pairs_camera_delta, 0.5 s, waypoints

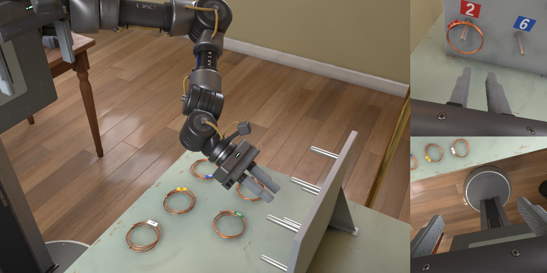R -266 -107 629, 0 78 63, -53 53 -66, 110. L 143 122 858, 76 64 -10, -53 53 -66, 23. Base. Camera 720, 0 -78 -63

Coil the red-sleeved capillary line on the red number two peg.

R: position x=+0 y=+0 z=+0 | L: position x=-8 y=-7 z=+2 rotation rx=+0.4 ry=+0.1 rz=-0.1 | base forward=+0 left=+0 turn_left=+0.0
